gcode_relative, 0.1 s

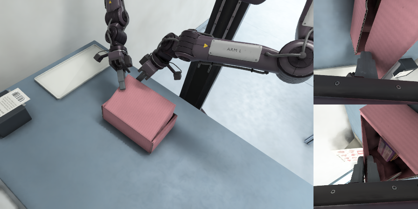R 432 -172 131, 65 66 -37, -51 2 -86, 5. L 372 -154 120, 34 -42 -84, 94 10 33, 0. Base. Camera 852 140 732, -57 -23 -79, -52 84 13

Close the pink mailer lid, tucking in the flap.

T1 G91 G1 X-0.7 Y0.6 Z-2.7 A-0.1 B-1.8 C0.2 S0.0
T2 G91 G1 X-2.1 Y0.4 Z-2.7
